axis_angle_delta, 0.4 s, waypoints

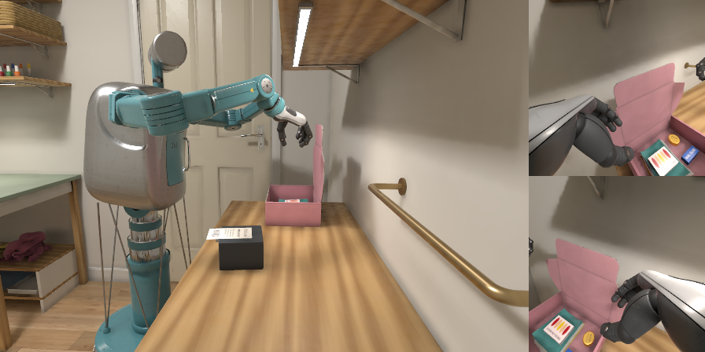R 580 -159 295, -2 51 -86, 100 9 4, 40, tips 15 20 124, 21 75 125, 4 75 125. L 581 165 296, -3 -50 -86, -99 14 -5, 40, tips 15 -20 124, 21 -74 125, 4 -75 125. Base. Camera 551 -1184 378, -6 98 -19, 100 6 0

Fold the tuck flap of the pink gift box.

right position: 6.8 0.1 6.7; rotation: 0.95 0.13 -0.28 17.5; gripper: 4.0; thumb: 0.0 0.0 0.0; index: 0.0 0.0 -0.1; middle: 0.0 0.0 0.0
left position: 6.8 -0.1 6.7; rotation: -0.93 0.20 0.32 17.7; gripper: 3.9; thumb: 0.0 0.0 0.0; index: 0.0 0.0 0.0; middle: 0.0 0.0 0.0
base: 0.0 0.0 0.0
